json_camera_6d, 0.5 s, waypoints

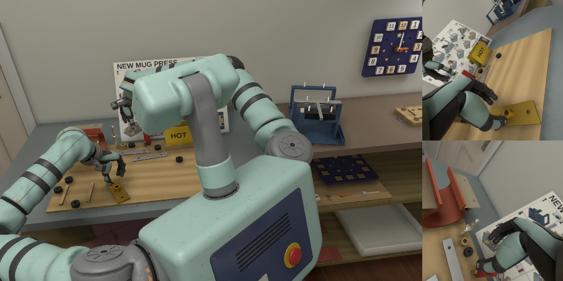R -286 -62 1158, 3 84 54, -55 -44 71, 41, tips 13 12 105, 18 65 106, 4 66 105. L -288 112 995, 3 84 54, -43 50 -75, 33, tips 12 -17 105, 18 -62 105, 4 -62 105. Base. Camera 688, -3 -84 -54
{"right": {"position": [-0.286, -0.062, 1.158], "rotation": [-0.836, 0.319, -0.447, -0.548, -0.436, 0.714], "gripper": 0.041, "thumb": [0.013, 0.012, 0.105], "index": [0.018, 0.065, 0.106], "middle": [0.004, 0.066, 0.105]}, "left": {"position": [-0.288, 0.112, 0.995], "rotation": [0.900, 0.215, -0.379, -0.434, 0.499, -0.750], "gripper": 0.033, "thumb": [0.012, -0.017, 0.105], "index": [0.018, -0.062, 0.105], "middle": [0.004, -0.062, 0.105]}, "base": [0.000, 0.000, 0.000]}

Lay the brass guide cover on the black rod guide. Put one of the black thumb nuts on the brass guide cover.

{"right": {"position": [-0.296, -0.012, 1.209], "rotation": [-0.748, 0.379, -0.544, -0.663, -0.389, 0.640], "gripper": 0.034, "thumb": [0.013, 0.016, 0.105], "index": [0.018, 0.063, 0.105], "middle": [0.004, 0.063, 0.105]}, "left": {"position": [-0.288, 0.116, 0.998], "rotation": [0.896, 0.218, -0.386, -0.442, 0.497, -0.747], "gripper": 0.033, "thumb": [0.012, -0.016, 0.105], "index": [0.018, -0.063, 0.105], "middle": [0.004, -0.062, 0.105]}, "base": [0.000, 0.000, 0.000]}
